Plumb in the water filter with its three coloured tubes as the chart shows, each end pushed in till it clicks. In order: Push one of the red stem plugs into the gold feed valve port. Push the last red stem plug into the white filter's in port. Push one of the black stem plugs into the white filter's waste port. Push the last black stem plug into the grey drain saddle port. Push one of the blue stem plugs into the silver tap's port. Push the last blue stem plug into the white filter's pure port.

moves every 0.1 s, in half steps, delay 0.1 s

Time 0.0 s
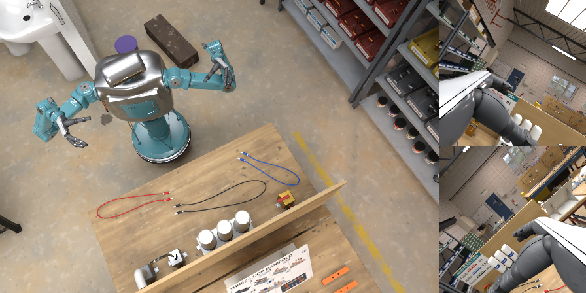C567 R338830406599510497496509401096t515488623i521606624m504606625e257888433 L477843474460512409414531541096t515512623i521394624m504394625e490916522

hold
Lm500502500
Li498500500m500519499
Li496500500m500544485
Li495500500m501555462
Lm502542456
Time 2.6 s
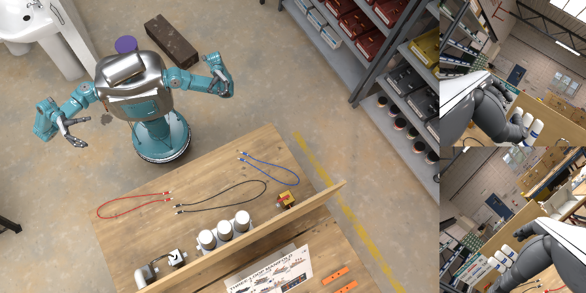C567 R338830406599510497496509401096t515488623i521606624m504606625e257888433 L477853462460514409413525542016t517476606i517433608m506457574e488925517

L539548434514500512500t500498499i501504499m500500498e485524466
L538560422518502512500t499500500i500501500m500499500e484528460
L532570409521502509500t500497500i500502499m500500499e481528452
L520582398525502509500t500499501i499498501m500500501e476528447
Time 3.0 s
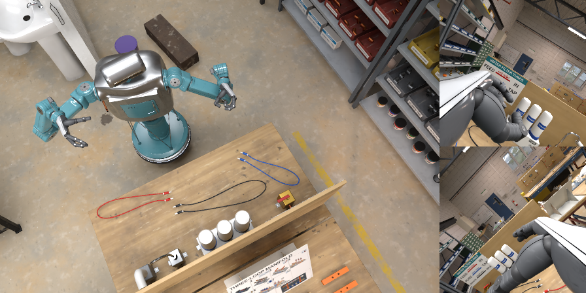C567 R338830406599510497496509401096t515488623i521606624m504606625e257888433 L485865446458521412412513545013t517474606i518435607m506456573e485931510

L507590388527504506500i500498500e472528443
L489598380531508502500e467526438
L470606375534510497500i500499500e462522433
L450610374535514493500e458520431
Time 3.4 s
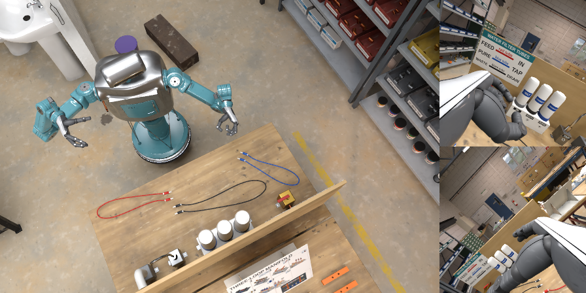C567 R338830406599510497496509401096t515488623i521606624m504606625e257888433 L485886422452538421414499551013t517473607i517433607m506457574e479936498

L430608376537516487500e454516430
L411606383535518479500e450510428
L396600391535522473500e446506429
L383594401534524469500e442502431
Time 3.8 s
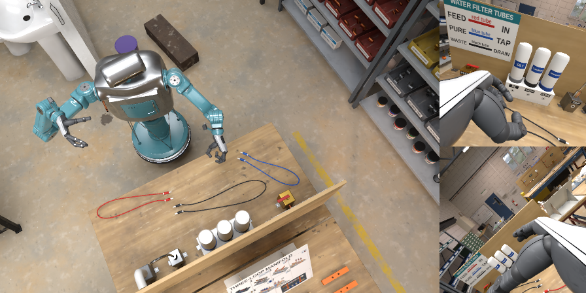C567 R338830406599510497496509401096t515488623i521606624m504606625e257888433 L469910397449562441421494561013t517473607i517433608m506456574e469940483

L377586414531524463500e440496434
L373574429526526458500e439492440
L375564443524526454500e440488444
L380554454520524453500e440486448
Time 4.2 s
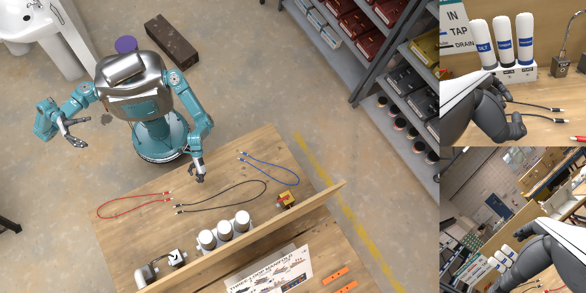C567 R338830406599510497496509401096t515488623i521606624m504606625e257888433 L443928380462586466433500574013t517473607i517433608m506456574e457939468

L390544463515524451500e443484453
L401532471511524452500
L412522480508522454500
L421516485504518457500
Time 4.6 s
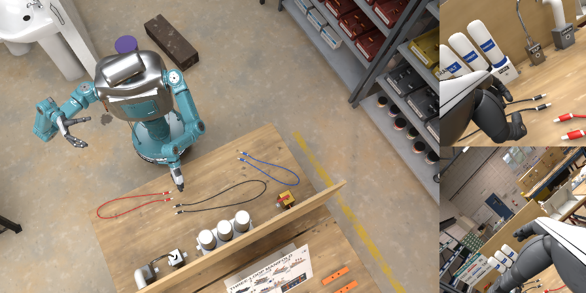C567 R338830406599510497496509401096t515488623i521606624m504606625e257888433 L421937374491598481449512585013t517473607i517433608m506457574e444935458

L434512487502516459500
L444506492501514464500
L457502494500510470500
L465500497501508476500
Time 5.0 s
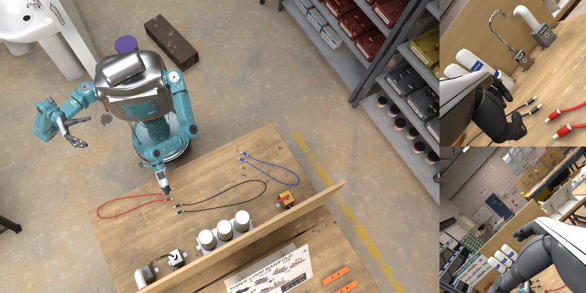C567 R338830406599510497496509401096t515488623i521606624m504606625e257888433 L408939371518597482464524590013t517473607i517433608m506457574e435931453

L475498497500506484500
L486500498499504490500
L494500499
hold
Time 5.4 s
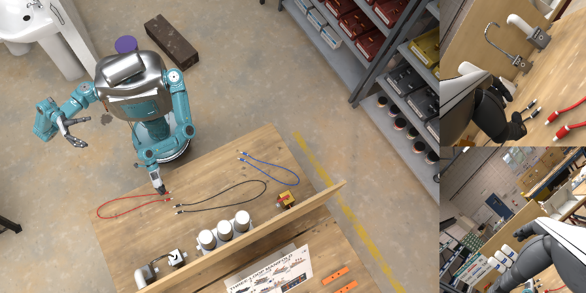C567 R338830406599510497496509401096t515488623i521606624m504606625e257888433 L404939371528594481471528591013t517473607i517433608m506457574e431930451

hold
L498532502500502500500
L497562505500504500500
L495576507502506500500
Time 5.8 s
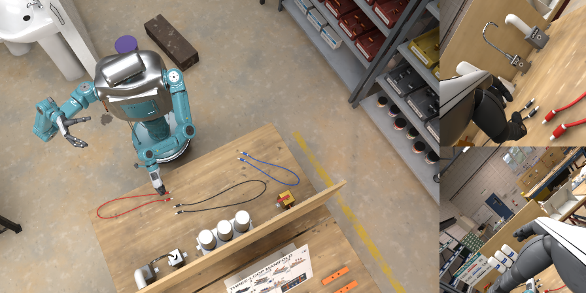C567 R338830406599510497496509401096t515488623i521606624m504606625e257888433 L404944371528594480472528592013t517473607i517433608m506457574e431931451

L495570507
L499544504500502500500
L500516500
hold
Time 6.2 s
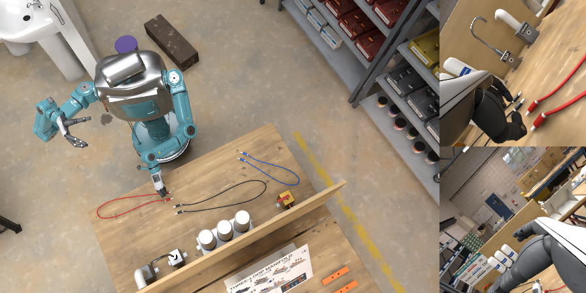C567 R338830406599510497496509401096t515488623i521606624m504606625e257888433 L403955372527594480474527593013t517473607i517433608m506457574e432938456

hold
L499530504509502505500
L499562506517502508500
L499570504519502505500
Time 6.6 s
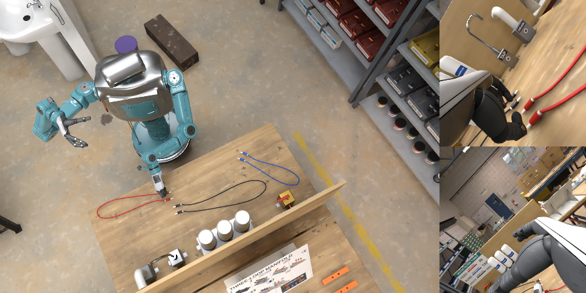C567 R338830406599510497496509401096t515488623i521606624m504606625e257888433 L403960373525595484474523594013t517473607i517433608m506457574e432939456

L498558502515500504500
L498546502e499506504
L500534502502500502500t500498500i500502500
L503516506505496503500t500497499i500502499
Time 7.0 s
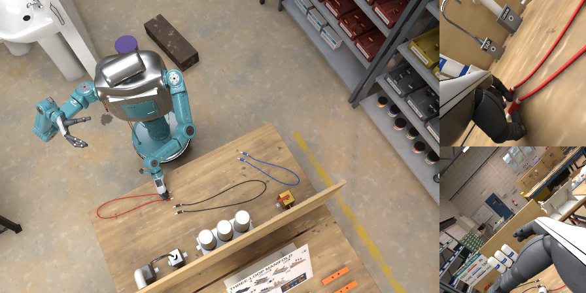C567 R338830406599510497496509401096t515488623i521606624m504606625e257888433 L403972374523597492474514596013t517473607i517433608m506457574e430941457

L502504512511494505500t500498500i500502500
L501502510508494503500t501497500i501505500
hold
Lt500498501i500505500
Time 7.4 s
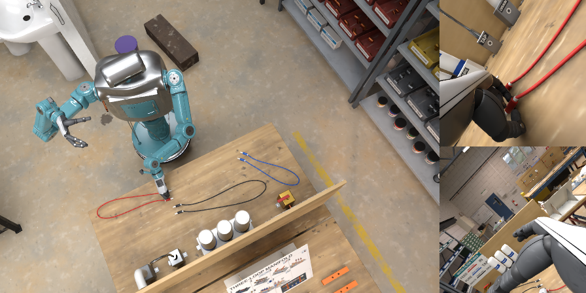C567 R338830406599510497496509401096t515488623i521606624m504606625e257888433 L403973375521598498470508595008t517469606i518436608m506457574e430941457

Lt500498500i500505500
Lt500498500i500505500
Lt500497500i501505500
L500500500t500500499i500502499
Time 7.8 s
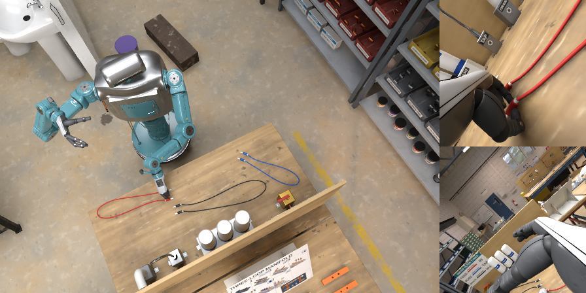C567 R338830406599510497496509401096t515488623i521606624m504606625e257888433 L403973376521598498470508595003t518467606i518441608m506457574e430941457

Lt501497498i501504497m500500498
Lt501493496i501507495m500500497
Lm500500497
Lt500492497i501508497m500500497
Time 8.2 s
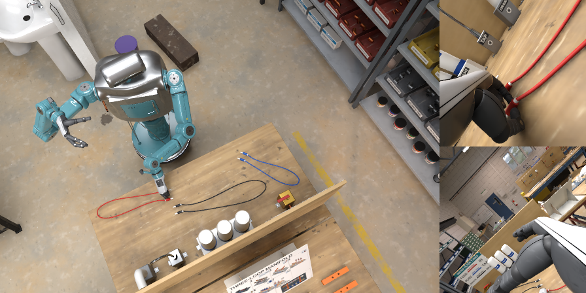C567 R338830406599510497496509401096t515488623i521606624m504606625e257888433 L403973376521598498470508595002t518466605i519443607m506456572e430941457

Lm500500497
Lm500500497
Lm500500497
hold
L500488500t502488494i503512493m500500497
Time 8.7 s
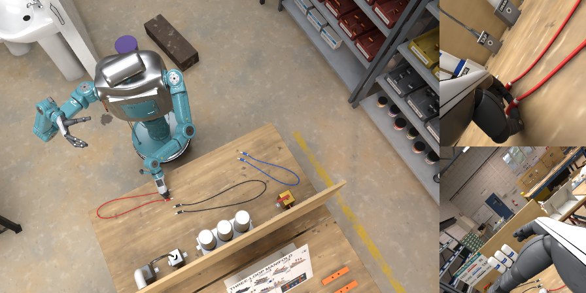C567 R338830406599510497496509401096t515488623i521606624m504606625e257888433 L403973376521598498470508595001t518466606i518443608m506456568e430941457

L500464502t502486492i503514491m500500497
L505452507500506500500t502484492i503515491
L512456516500514500500m500499498
L522466527498522498500
